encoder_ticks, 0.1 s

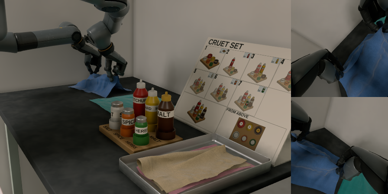R joints 76 26 -86 58 -124 52 -100, 672 6 66, -2 15 -99, 97 -25 -6, 0, tips 16 41 121, 24 54 122, 6 45 63, -14 43 56. L joints 36 16 -21 67 19 -55 0, 729 177 67, 10 13 -99, -92 38 -4, 0, tips 16 -39 122, 24 -54 123, 6 -45 63, -14 -43 56. Torso joints 708. Base. Camera -365 -905 390, 78 56 -28, 58 -81 1
2911,2345,1068,2705,638,2644,912,0,16,41,121,24,54,122,6,45,63,-14,43,56,2462,2232,1806,2808,2266,1417,2049,0,16,-39,122,24,-54,123,6,-45,63,-14,-43,56,708,0,0,2048

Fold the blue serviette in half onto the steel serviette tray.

2915,2354,1069,2720,639,2650,916,0,19,54,116,23,41,117,6,45,63,-13,43,56,2461,2233,1807,2819,2266,1408,2050,0,17,-45,120,24,-49,121,6,-44,64,-13,-42,57,708,0,0,2048
